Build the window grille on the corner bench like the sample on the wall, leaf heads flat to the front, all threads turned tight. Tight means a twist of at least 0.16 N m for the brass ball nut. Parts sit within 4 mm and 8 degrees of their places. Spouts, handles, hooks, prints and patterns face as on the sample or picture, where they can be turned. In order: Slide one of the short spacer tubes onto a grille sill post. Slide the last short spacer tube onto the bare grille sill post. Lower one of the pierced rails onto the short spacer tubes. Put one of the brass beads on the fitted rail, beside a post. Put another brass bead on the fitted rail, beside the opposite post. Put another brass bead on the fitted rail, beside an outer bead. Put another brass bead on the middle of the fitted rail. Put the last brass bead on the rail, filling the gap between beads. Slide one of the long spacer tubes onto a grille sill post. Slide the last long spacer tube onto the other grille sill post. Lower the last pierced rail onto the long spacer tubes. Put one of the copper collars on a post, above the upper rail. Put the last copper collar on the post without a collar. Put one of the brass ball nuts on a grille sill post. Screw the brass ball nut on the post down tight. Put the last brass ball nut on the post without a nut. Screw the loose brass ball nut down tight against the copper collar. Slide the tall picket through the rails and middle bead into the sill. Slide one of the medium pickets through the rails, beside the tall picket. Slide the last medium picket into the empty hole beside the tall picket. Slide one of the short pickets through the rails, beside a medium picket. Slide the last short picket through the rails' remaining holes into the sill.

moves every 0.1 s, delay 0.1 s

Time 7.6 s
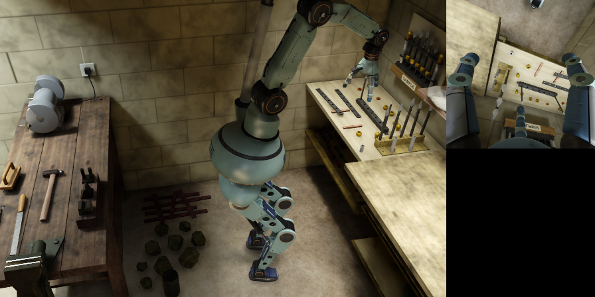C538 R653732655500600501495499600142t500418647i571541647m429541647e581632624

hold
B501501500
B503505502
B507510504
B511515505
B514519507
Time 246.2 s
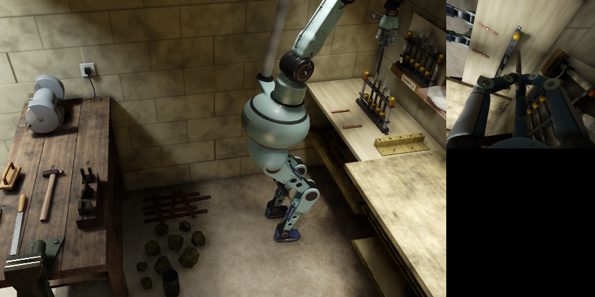C538 R702720748504600502598495520005t500487646i508504645m493504645e627639703

R499500499
R496500499
R492501498500499500500
R489503497
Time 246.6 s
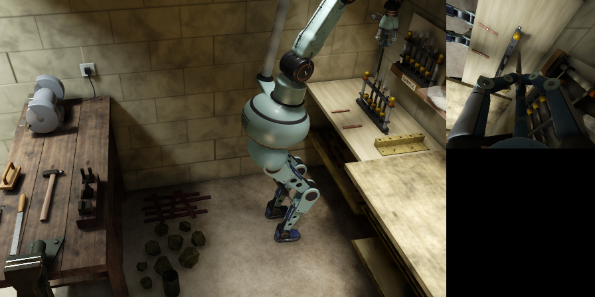C538 R701721748504600502598495520005t500487646i508504645m493504645e625638702

R486504496
R485505496
R488508497500499500500
R493510499t500521488i493486492m505486493
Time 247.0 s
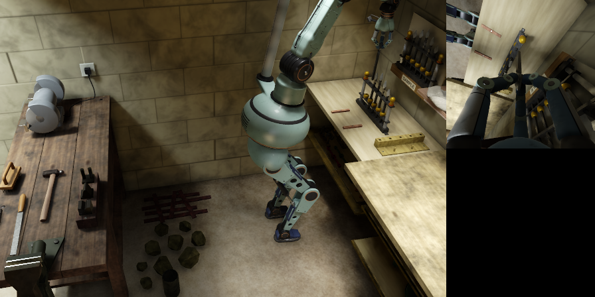C538 R695723746504600502598495521005t500487646i508504645m493504645e622636700

R497511500
R499508500
R500505499
R500502500
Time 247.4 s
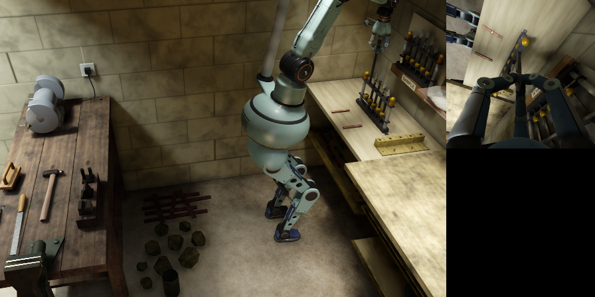C538 R694727746504600502598495521005t500487646i508504645m493504645e622636700

R500501500
hold
hold
hold
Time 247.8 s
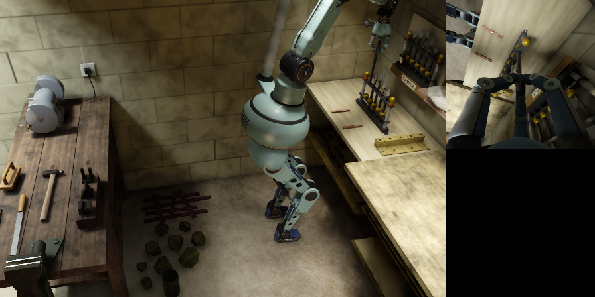C538 R694728746504600502598495521005t500487646i508504645m493504645e622636700

R500506500
R501515501
R502526501
R503532501
